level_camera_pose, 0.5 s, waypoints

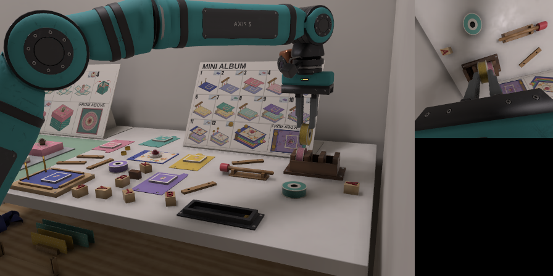R 228 208 850, -1 100 0, -87 -1 49, 19. Base. Camera 345, -1 27 96, 100 5 0
R557552463499600500413499549019 B500500500

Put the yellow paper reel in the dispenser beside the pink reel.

R565558467500600500410500543014
